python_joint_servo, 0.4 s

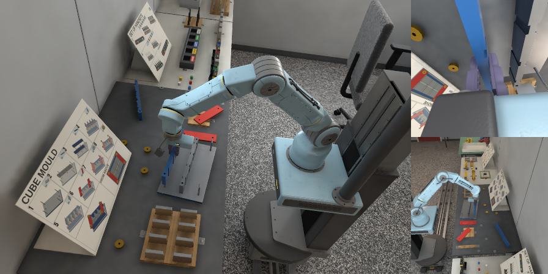R joints -23 44 -17 88 0 59 82, 620 126 84, 0 1 -100, -99 13 0, 14. Torso joints 473. Base. Camera 511 857 928, -1 -70 -71, -99 -8 10
arm.servo_j([-0.404, 0.760, -0.296, 1.538, -0.005, 1.035, 1.430])
arm.gripper.move(0.014)
torso.move(0.473)
base.move(0.000, 0.000, 0.000)

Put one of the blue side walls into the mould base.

arm.servo_j([-0.397, 0.805, -0.285, 1.556, 0.035, 0.962, 1.439])
arm.gripper.move(0.028)
